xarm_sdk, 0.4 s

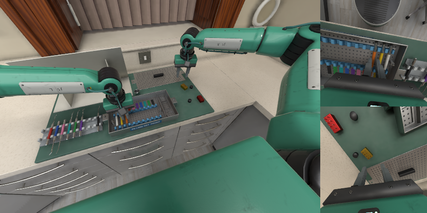R 636 -332 92, 12 -3 -99, 27 96 0, 42. L 472 36 51, 0 0 -100, 1 100 0, 12. Base. Camera 129 -26 501, 60 -20 -77, -31 -95 0
right.set_servo_cartesian([635.5, -331.6, 91.9, -180.0, 7.1, 164.5])
right.set_gripper_position(325)
left.set_servo_cartesian([472.1, 36.0, 51.0, -179.9, -0.2, 179.6])
left.set_gripper_position(92)
base.move(0.0, 0.0, 0.0)

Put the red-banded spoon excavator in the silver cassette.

right.set_servo_cartesian([635.3, -331.4, 92.2, -180.0, 7.2, 164.5])
left.set_servo_cartesian([477.5, 102.9, 87.5, -179.8, -0.1, 179.6])
left.set_gripper_position(115)
base.move(0.0, -0.1, 0.0)
